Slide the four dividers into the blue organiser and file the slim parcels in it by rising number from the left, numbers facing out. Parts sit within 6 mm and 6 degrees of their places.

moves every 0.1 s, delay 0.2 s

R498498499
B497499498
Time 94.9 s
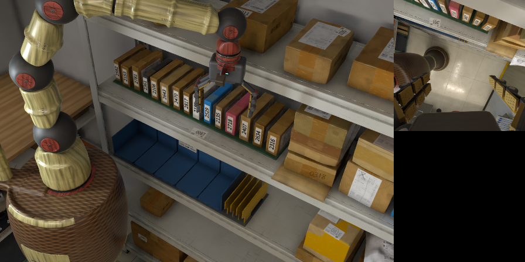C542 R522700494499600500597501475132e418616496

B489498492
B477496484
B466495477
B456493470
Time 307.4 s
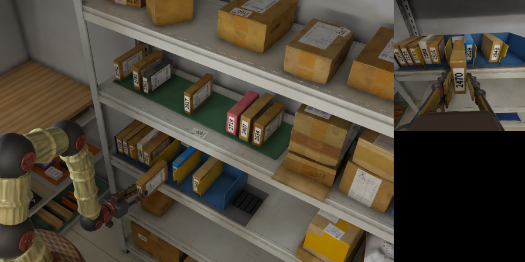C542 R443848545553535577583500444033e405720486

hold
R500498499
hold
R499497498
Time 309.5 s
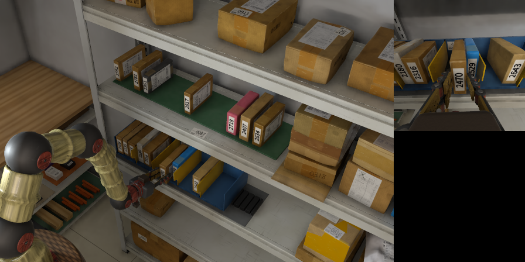C542 R468852575552535578583500444033e417728492

hold
R499499498
hold
R499498498
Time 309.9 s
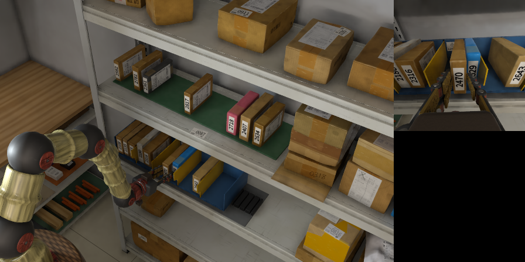C542 R469853575552535578583500444038e417729493

R495498492
R491498485
R490498481500501500500
R493497482
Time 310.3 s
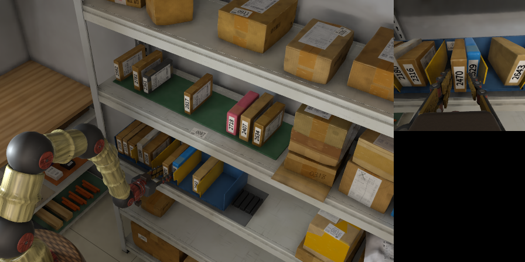C542 R466853573552535578583500445038e416728492

R496498488500501500500
hold
hold
R500499499500501500462
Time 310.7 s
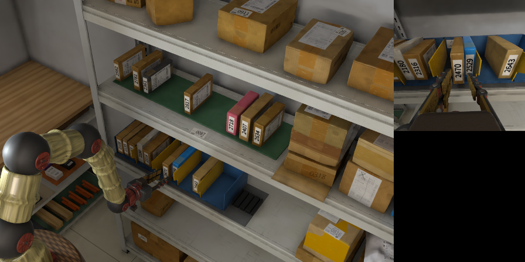C542 R464852568553535577582500443038e415727491

hold
hold
hold
hold
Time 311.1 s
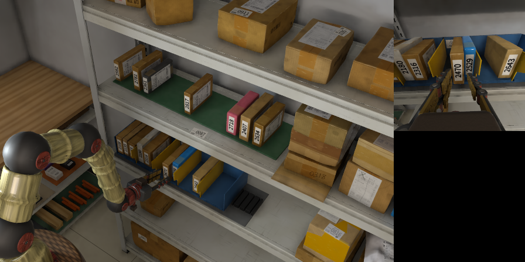C542 R464853568554535577582500443038e415727491

hold
hold
hold
hold
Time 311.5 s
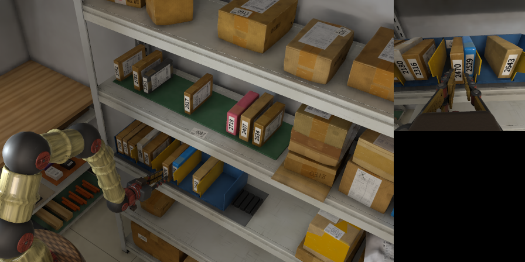C542 R464853568554535577582500443007e415727491

hold
hold
hold
hold
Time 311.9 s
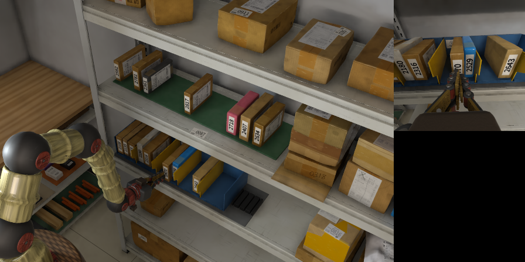C542 R464853568554535577582500443000e415727491

hold
R500497498
hold
hold
hold
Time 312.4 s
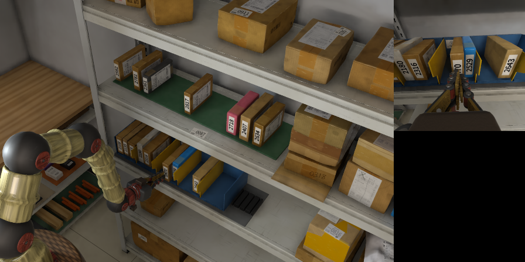C542 R464852568554535577582500443000e415726491

R505499505
R509499511
R510498513
R508498510500499500500
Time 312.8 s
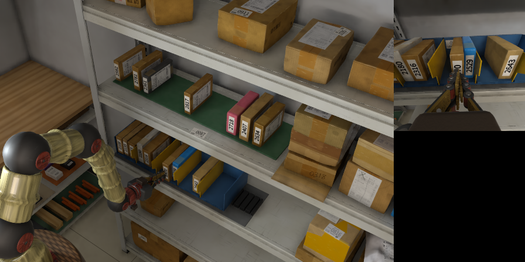C542 R467853571554535577582500443000e416727492

R504498505
R501497499
R493495489
R487490479500500500537
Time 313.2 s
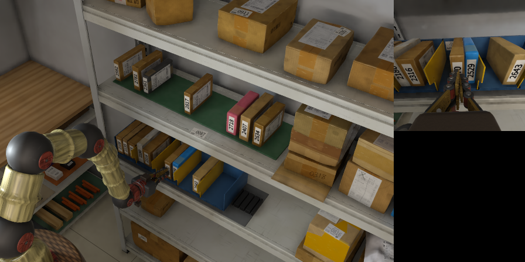C542 R468853573553535577583500444000e417728492

R485478472
R487466472
R496453481501501500500
R504446490
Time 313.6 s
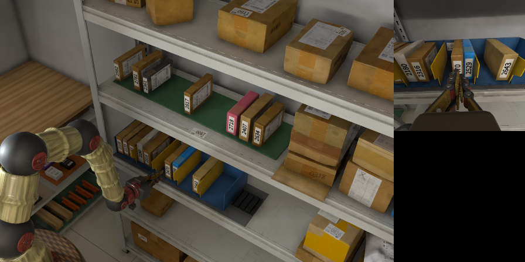C542 R462845564553536577583500444000e414718488

R509442496
R510442496500501499500
R509441497
R509440496501501500500
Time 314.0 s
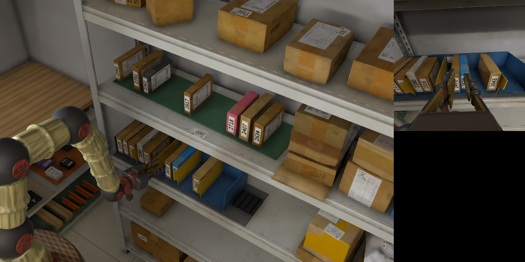C542 R465819561554535577582499442034e411698479

R509440496
R509440496
R509441496
R509441496500501499500
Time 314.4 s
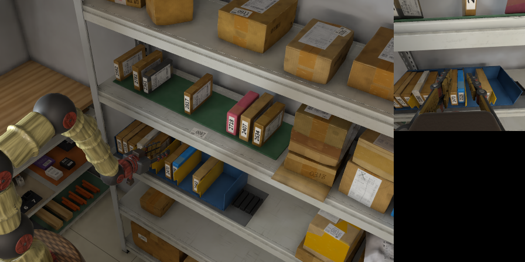C542 R468798559554535576582500442037e407679468

R509440496
R509440496501501500500
R511441497
R513445502
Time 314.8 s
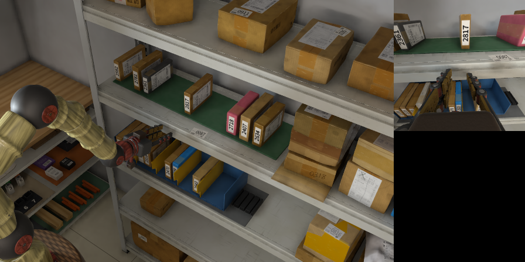C542 R471774558555534576581500441037e401664454

R521457515500501500500
R527473528
R526489531
R519497524
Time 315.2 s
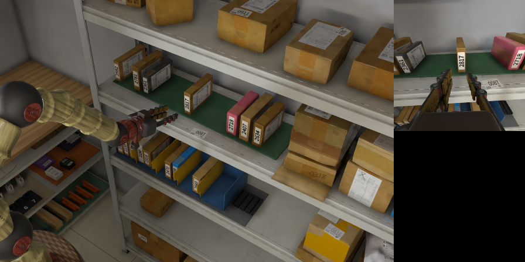C542 R479756564556534576580500441037e399658451

R509499511
hold
hold
hold
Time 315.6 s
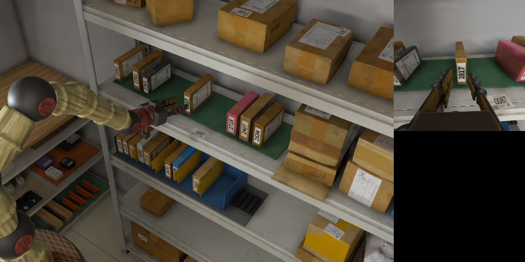C542 R485756571556534575580500440037e402660455

R508501503500498500500
R516504509500496500500
R518505513
R514505513
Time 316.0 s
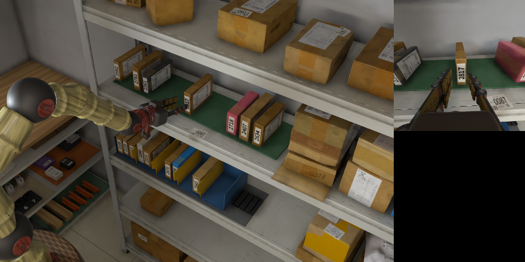C542 R488757573554534577582500443037e405661457

R510503513501499500500
R508502511
R505501506
hold
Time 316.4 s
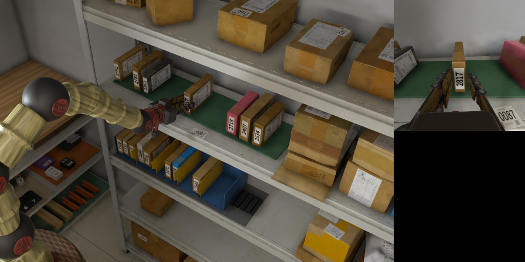C542 R493759579553534578583500444037e409665462

hold
R500498498500500500463
R500498498
hold
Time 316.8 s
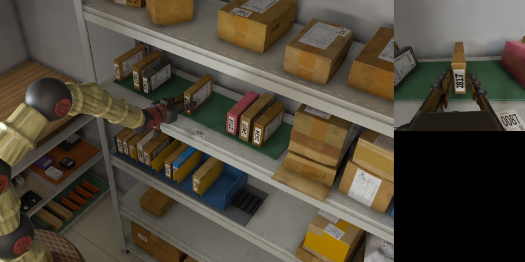C542 R493760579553534578583500444037e410665462

hold
hold
hold
hold
hold
